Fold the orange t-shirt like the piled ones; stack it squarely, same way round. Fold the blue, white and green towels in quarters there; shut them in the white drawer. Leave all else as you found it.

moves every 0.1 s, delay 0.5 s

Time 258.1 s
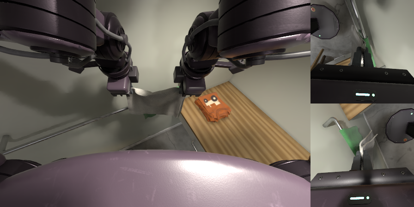C558 R524575311500597526500526403005e595495272 L477575311500597526500474597005e406496273 E500558

B515476418
R500499498500501500500 B515476419
B515477420
B515478421
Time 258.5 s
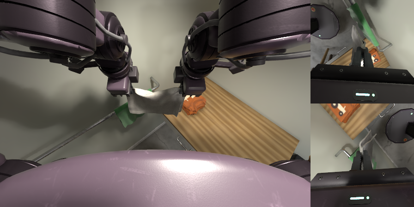C558 R524575311500597526500526403005e598495270 L477575311500597526500474597005e409496277 E500558

B514478423
B513478426
B513479429
L500499497501500500490 B513481433
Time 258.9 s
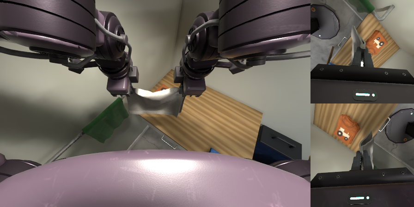C558 R524575311500597526500526403005e595495272 L477575311500597525500475597005e406496273 E500558

B512482437
B511483442
B510485447
B509487453
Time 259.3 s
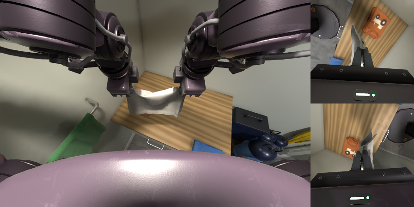C558 R524575311500597526500526403005e595495272 L477575311500597525500475597005e406496273 E500558

B508488458
L499499498 B507490464
B506492470
B505494477
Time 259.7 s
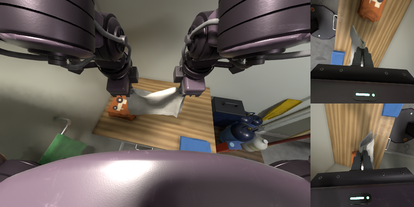C558 R524575311500597526500526403005e594495272 L476575311500597526500474597005e405496273 E500558

B503495484
B502497491
hold
hold
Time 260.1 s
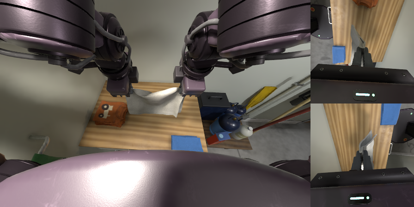C558 R524575311500597526500526403005e594495272 L476575311500597526500474597005e405496273 E500558

hold
hold
hold
hold
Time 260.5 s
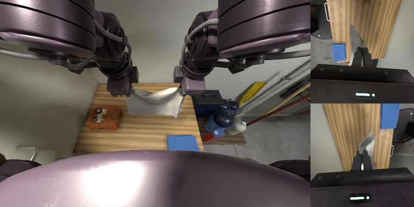C558 R524575311500597526500526403005e594495272 L476575311500597526500474597005e405496273 E500558

hold
hold
hold
hold
